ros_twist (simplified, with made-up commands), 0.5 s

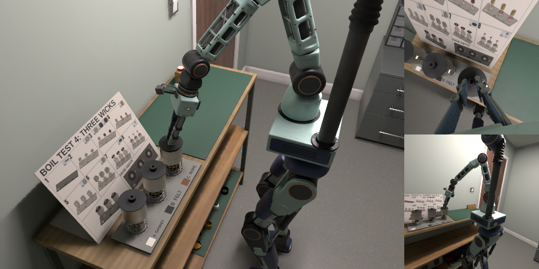R 402 282 178, 24 19 -95, 60 -80 -1, 21. Base. Camera -32 1083 1004, 28 -69 -67, -93 -38 0

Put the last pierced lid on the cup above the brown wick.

twist: {linear: {x: -0.002, y: 0.000, z: -0.013}, angular: {x: 0.00, y: 0.00, z: -0.01}}
gripper: {position: 0.015}
cmd_vel: {linear: {x: 0.000, y: 0.000}, angular: {z: 0.000}}
